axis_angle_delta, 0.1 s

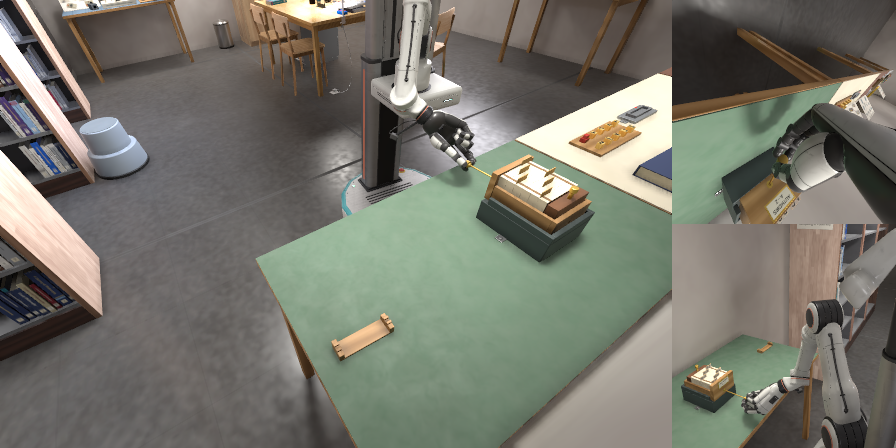R 594 -134 884, 96 2 -27, -17 84 -52, 9, tips 22 50 176, 33 77 178, 9 84 177, -14 61 79, -31 59 72. Base. Camera 1249 -835 1492, -67 24 -70, 39 92 -6

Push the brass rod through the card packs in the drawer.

position: 2.6 0.4 0.1; rotation: -0.99 -0.15 -0.03 8.7; gripper: 0.0; thumb: 0.0 2.6 -0.9; index: -0.3 -1.2 -0.5; middle: -0.1 -1.9 -1.1; ring: 0.0 0.0 0.0; little: 0.1 0.0 0.0
base: 0.0 0.0 0.0
